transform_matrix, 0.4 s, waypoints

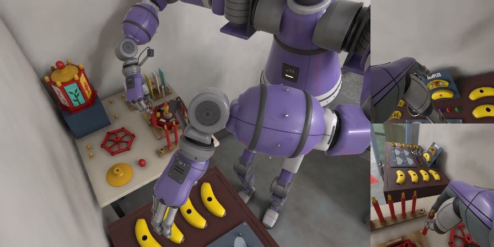R 333 -375 950, -16 30 -94, 88 48 0, 0, tips 15 35 124, 16 56 125, 7 44 67, -10 40 59. L 605 -7 1113, 0 0 -100, -100 0 0, 96, tips 15 12 123, 21 -106 124, 4 -106 125, -13 -107 122. Base. Camera 759 192 1632, -48 -46 -75, -61 79 -8
right matrix: -0.449 0.878 -0.163 0.333 0.825 0.478 0.300 -0.375 0.341 0.000 -0.940 0.950; gripper: 0.000; thumb: 0.015 0.035 0.124; index: 0.016 0.056 0.125; middle: 0.007 0.044 0.067; ring: -0.010 0.040 0.059
left matrix: 0.001 -1.000 -0.001 0.605 -1.000 -0.001 -0.001 -0.007 0.001 0.001 -1.000 1.113; gripper: 0.096; thumb: 0.015 0.012 0.123; index: 0.021 -0.106 0.124; middle: 0.004 -0.106 0.125; ring: -0.013 -0.107 0.122
base: 0.000 0.000 0.000

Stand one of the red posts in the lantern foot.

right matrix: -0.535 0.823 -0.190 0.278 0.773 0.567 0.283 -0.452 0.341 0.004 -0.940 0.947; thumb: 0.016 0.046 0.120; index: 0.018 0.046 0.122; middle: 0.007 0.044 0.064; ring: -0.010 0.041 0.057
left matrix: 0.001 -1.000 -0.001 0.605 -1.000 -0.001 0.000 -0.007 0.000 0.001 -1.000 1.113
